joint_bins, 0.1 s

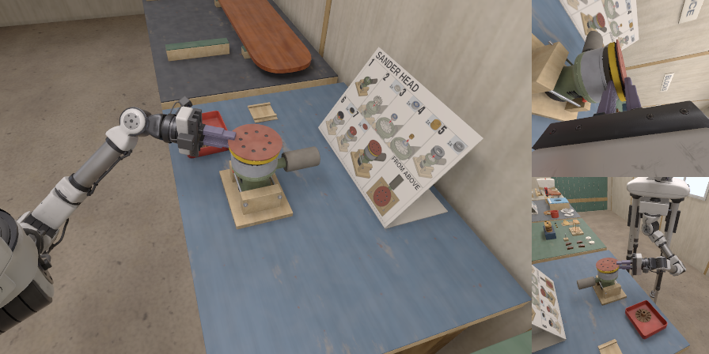R joints -66 51 67 116 67 56 -47, 722 -110 986, 25 -96 -9, 2 -8 100, 16. Torso joints 559. Base. Camera 184 -419 1512, 64 26 -73, 40 -92 3

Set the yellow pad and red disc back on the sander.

128 129 128 128 128 128 127 72 128 128 128 128
